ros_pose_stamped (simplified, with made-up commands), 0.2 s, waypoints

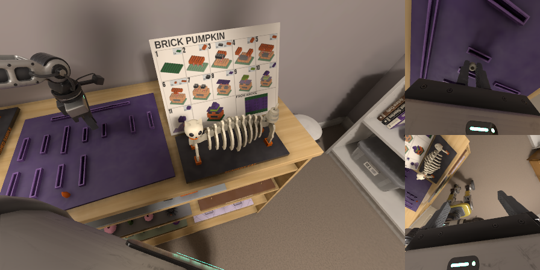R 316 -250 553, 0 0 -100, 0 -100 0, 110. L 381 488 49, 0 0 -100, -67 -75 0, 16. Base. Head 17 53. Camera 111 21 508, 58 17 -80, 29 -96 0
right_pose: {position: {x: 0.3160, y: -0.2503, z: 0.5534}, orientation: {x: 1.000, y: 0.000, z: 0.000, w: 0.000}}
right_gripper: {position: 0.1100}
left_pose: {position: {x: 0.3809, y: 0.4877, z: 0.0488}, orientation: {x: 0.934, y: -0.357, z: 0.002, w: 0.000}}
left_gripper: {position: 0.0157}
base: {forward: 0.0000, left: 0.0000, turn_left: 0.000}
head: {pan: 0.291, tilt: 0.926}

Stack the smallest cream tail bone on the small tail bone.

right_pose: {position: {x: 0.3161, y: -0.2505, z: 0.5533}, orientation: {x: 1.000, y: 0.000, z: 0.000, w: 0.000}}
left_pose: {position: {x: 0.3899, y: 0.4507, z: 0.0738}, orientation: {x: 0.934, y: -0.357, z: 0.001, w: 0.000}}
left_gripper: {position: 0.0000}
